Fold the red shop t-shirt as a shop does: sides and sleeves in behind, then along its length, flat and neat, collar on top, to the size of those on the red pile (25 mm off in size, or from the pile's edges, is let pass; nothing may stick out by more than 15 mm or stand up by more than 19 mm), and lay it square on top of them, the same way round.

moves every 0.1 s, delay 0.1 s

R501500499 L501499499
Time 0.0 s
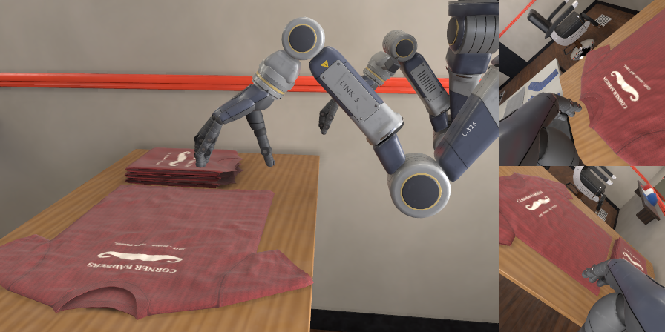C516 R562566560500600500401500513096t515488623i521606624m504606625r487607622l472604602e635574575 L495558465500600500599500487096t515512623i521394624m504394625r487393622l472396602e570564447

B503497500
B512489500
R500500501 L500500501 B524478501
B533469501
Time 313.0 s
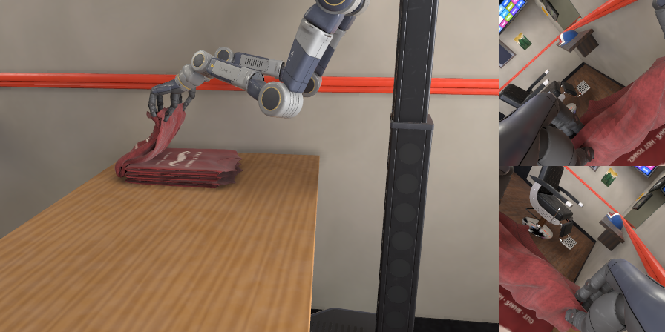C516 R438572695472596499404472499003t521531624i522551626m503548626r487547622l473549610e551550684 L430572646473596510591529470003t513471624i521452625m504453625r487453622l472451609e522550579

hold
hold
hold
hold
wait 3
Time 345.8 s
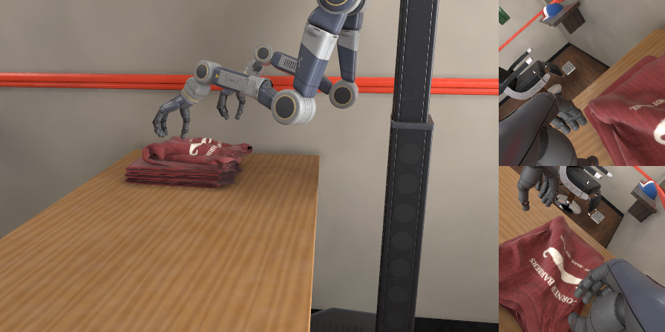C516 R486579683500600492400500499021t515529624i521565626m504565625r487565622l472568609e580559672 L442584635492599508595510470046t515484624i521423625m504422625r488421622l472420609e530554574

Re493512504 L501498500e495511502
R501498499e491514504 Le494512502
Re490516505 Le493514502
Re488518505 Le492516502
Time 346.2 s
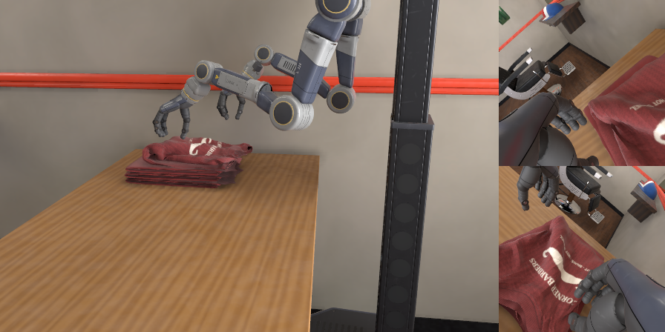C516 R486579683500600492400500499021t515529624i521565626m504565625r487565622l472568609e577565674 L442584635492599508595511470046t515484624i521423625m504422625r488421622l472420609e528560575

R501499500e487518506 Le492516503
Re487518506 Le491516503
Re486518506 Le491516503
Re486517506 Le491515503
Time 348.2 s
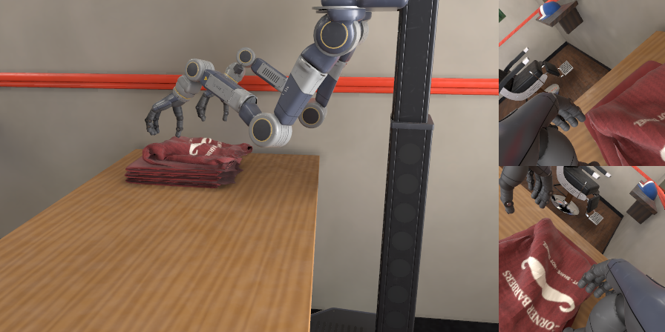C516 R465582689498600492400498498060t515509624i521584626m504585625r488584622l472587609e553575684 L434584641494600508595508469060t514490624i521416625m504415625r488415622l472413610e513569581

R462505511501500502500 L487498511500500499500
R464505511 L488498510500500499500
R467504510500500502500 L489498509500501499500
R470503508 L490499508
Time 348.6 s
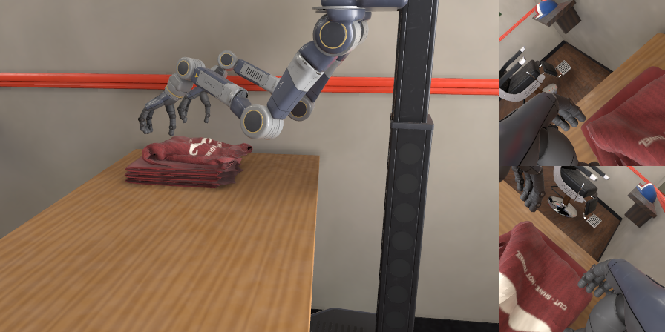C516 R449584694497600492400497497061t515509624i521584626m504585625r487585622l472587609e543568688 L428583646496600508595506469060t514491624i521416625m504415625r488415622l472413610e508564585

R476502506501500502500 L492499506
R482502505 L494498504501500500500
R490501503 L497499502
hold
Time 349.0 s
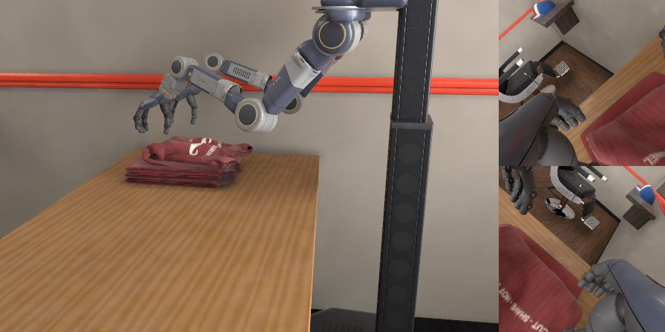C516 R438586697496600493400495497061t515509624i521584626m504585625r487585622l472587609e537564689 L424583649497600508595505468060t514491624i521416625m504415625r488415622l472413610e506561587

hold
hold
hold
R499503500 L499502501
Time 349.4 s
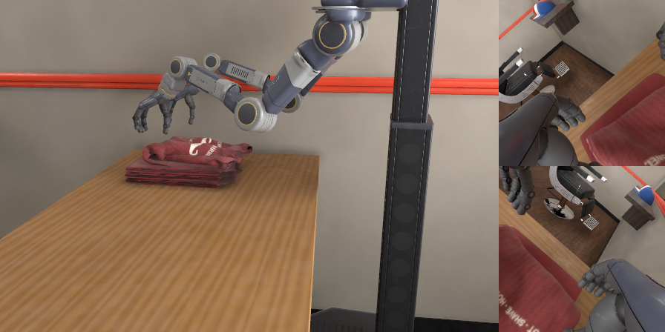C516 R438586697495600493400495497061t515509624i521584626m504585625r487585622l472587609e537564689 L424583649497600508595506468060t514491624i521416625m504415625r488415622l472413610e506561587

R497506501 L497506503
R495508501 L496508505500501500500
R494510501 L496510506
R493512500 L496512506
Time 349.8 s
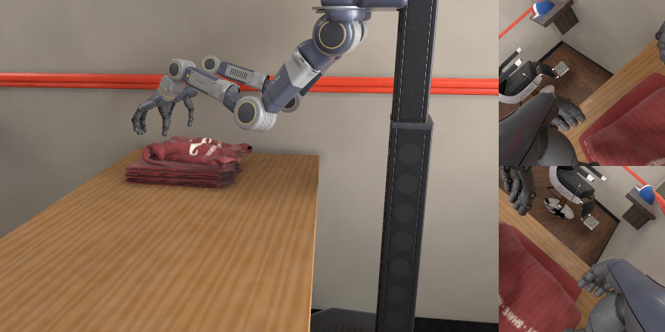C516 R436589698495600493400495497061t515509624i521584626m504585625r487585622l472587609e536563689 L423586651497600508594505467060t514491624i521416625m504415625r488415622l472413610e505560588

R494513500 L496513504500500500500
R496514500500499501500 L497514503
R498514500 L499516502
R500515500 L500517501500500500500
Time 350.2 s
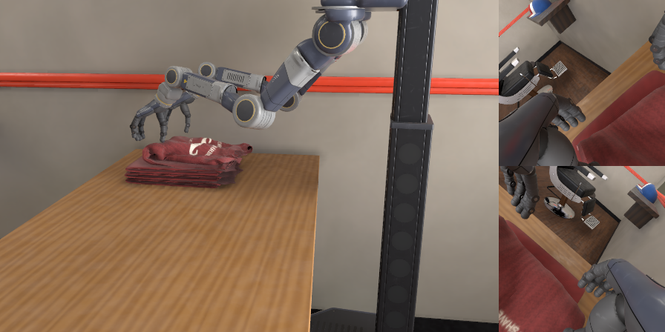C516 R433595698495600492400495496061t515509624i521584626m504585625r487585622l472587609e536563689 L421592653498600508594505467060t514491624i521416625m504415625r488415622l472413610e505559589

R500514499 L500516500
R500513499 L500516499
R501513499 L501516499
R501512499 L501515499
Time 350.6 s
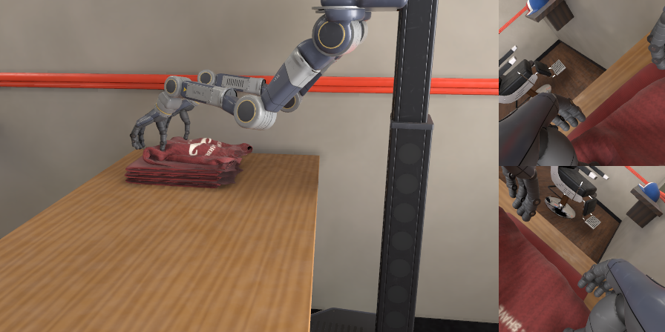C516 R433602698495600492400494496061t515509624i521584626m504585625r487585622l472587609e537564688 L420601653498600508594505467060t514491624i521416625m504415625r488415622l472413610e506560589

R501510500 L501513499
R501508500 L501511499
R501506499 L501509499
R501504499 L501505499t501501500
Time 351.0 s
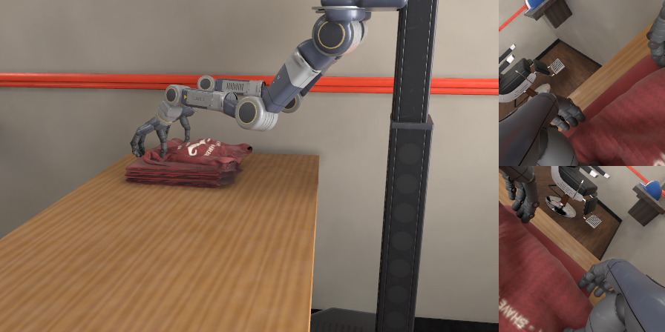C516 R433606698495600492400494496061t515509624i521584626m504585625r487585622l472587609e537564688 L420606653498600508594505467060t515491624i521416625m504415625r488415622l472413610e507561589

hold
Lt501500500
L501501500
hold
L501502499
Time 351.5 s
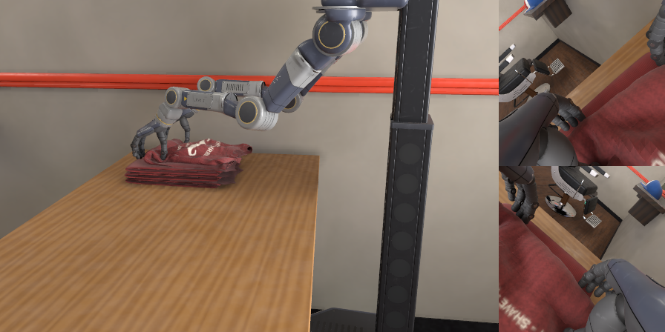C516 R433606698495600493400495496060t515509624i521584626m504585625r487585622l472587609e537564688 L420606653498600508594505467061t515492624i521416625m504415625r488415622l472413610e507561590

R502502499 L501503499t501499500
hold
L501503500
L501504500
R501503500
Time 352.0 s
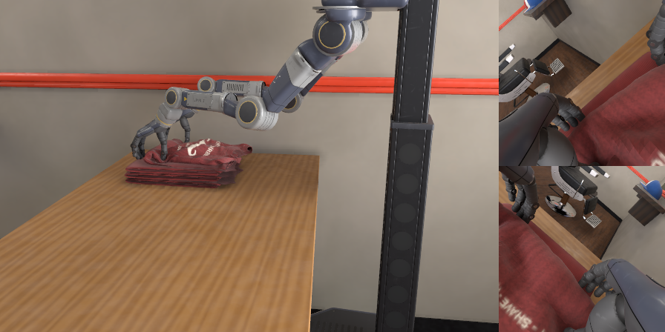C516 R433607698495600493400494496060t515509624i521584626m504585625r487585622l472587609e537564688 L420607653498600508594505467061t514492624i521416625m504415625r488415622l472413610e506560590

Lt502498501
L502504499
Lt502497501
L501505499
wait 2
Rt500505500i500497500m500496500r500496500l500496500 Lt501496500i500504500m500504500r500504500l500503500
R501502499t500506500i500496500m500495500 Li500505500m500505500r500505500l500504500
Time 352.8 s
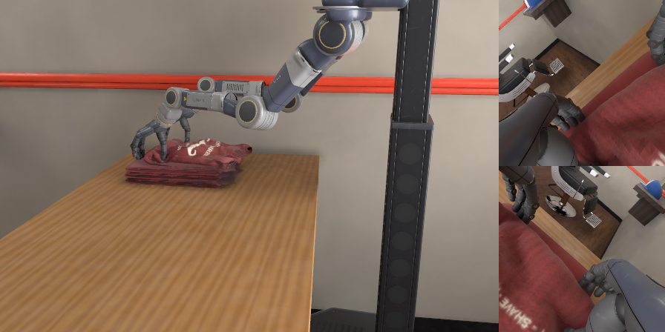C516 R433607698495600493400495496058t515510624i521583626m504583625r488583622l473584610e537564688 L420607653498600508594504467059t515491625i521418625m504417625r488417622l472415610e506560590

Ri500495500m500495500r500495500l500496500 Li500505500m500505500r500505500
Rt500505500i500495500m500495500r500495500l500496500 L501504500i500505500m500505500r500505500l500503500
Ri500495500m500495500r500495500l500496500 Lt501496500i500505500m500505500r500505500l500504500
Rt500505500i500495500m500495500r500494500l500496500 L501504499i500505500m500505500r500505500
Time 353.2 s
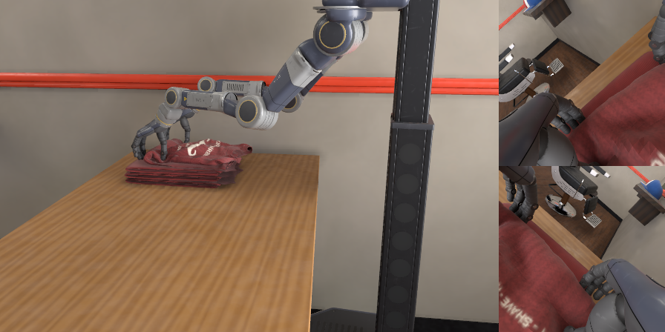C516 R433607698495600493400495496051t515511624i521577626m504577625r488577622l473580609e537564688 L420607653498600508594504467053t514491625i521423625m504423625r488423622l472419610e506560590

Rt501500500i500494500m500495500r500494500l500496500 L501504499i500505500m500505500r500505500l500503500
R500501500i500494500m500495500r500494499l500496500 Lt501495500i500505500m500505500r500505500l500504500
Ri500494500m500495500r500494499l500496500 Lt501494500i500505500m500505500r500506500
Rt500501500i500494500m500495500r500494500l500496500 Li500505500m500505500r500506500l500504500
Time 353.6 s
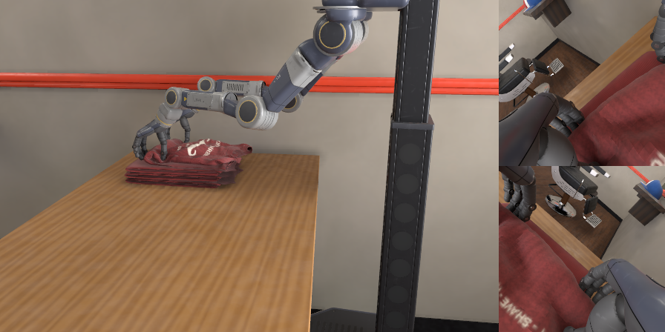C516 R433606698495600493400495496045t515510624i521570626m504571625r488570621l473575609e537564688 L420607653498600508594504467046t514491624i521429625m504429625r488429622l472424610e506560590

Ri500494500m500495500l500496500 Lt501498500i500505500m500505500r500506500l500504500
R501502499i500494499m500495500r500495500l500496500 Li500506500m500505500r500506500l500504500
Ri500493499m500495500r500495500l500496500 Li500506500m500505500r500506500l501505500
Ri500494500m500495500r500495500l500495500 L501505499t501498500i500506500m500505500r500506500l501505500
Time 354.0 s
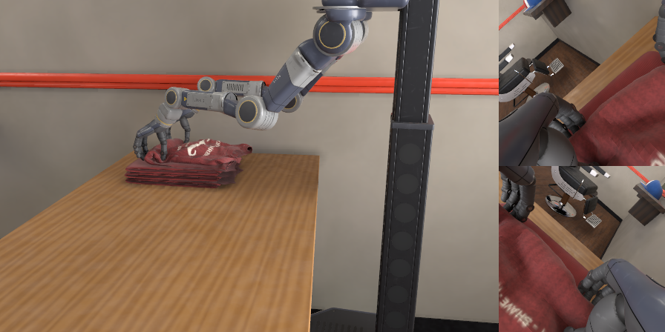C516 R433607698495600493400495496039t515510624i521563625m504565625r488564622l473570609e537564688 L420607653498600508594504467040t514491624i521436626m504435625r488437622l472429610e506560590

R501503500m500495500r500495500l500495500 Li500506500m500505500r500506500l500505500
Ri500495500m500495500r500495500l500495500 Li500506500m500505500r500506500l500505500
Ri500494499m500495500r500495500l500494500 Li500507499m500506499r500506500l500506500
Ri500493499m500495500r500495500l500494500 Li500507499m500506499r500506500l500506500
